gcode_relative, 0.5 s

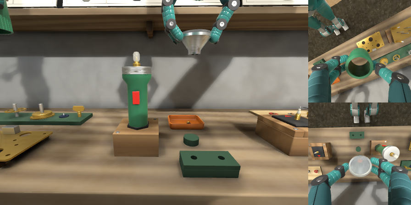R 454 -75 214, 0 2 -100, -1 100 2, 48, tips 0 -32 145, 12 33 146, -12 32 146. L 401 239 248, 0 0 -100, 52 85 0, 51, tips 0 35 145, 12 -33 147, -12 -33 147. Base. Head 0 14. Camera 188 0 155, 97 0 -24, 0 -100 0

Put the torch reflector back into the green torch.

T1 G91 G1 X-7.0 Y83.6 Z15.5 A0.0 B0.0 C0.0 S32.7
T2 G91 G1 X0.0 Y0.0 Z0.0 A0.0 B0.0 C0.0 S35.5
